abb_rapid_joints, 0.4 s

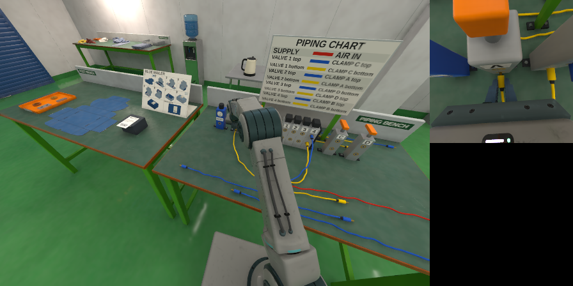R joints -30 46 -12 71 -4 42 31, 726 239 57, 41 -4 -91, -9 -100 0, 13. Torso joints 441. Base. Camera 2 173 607, 70 20 -68, 27 -96 0
MoveAbsJ [-30.4,45.6,-12.5,71.4,-3.8,42.1,30.9], vmax, fine, tool0;
g_MoveTo 13.2;
Set_torso [440.7];
Set_base [0.0,0.0,0.0];

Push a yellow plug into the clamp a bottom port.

MoveAbsJ [-29.3,47.5,-12.2,68.0,-3.5,43.0,30.2], vmax, fine, tool0;
g_MoveTo 0.0;
Set_base [0.1,0.0,0.0];
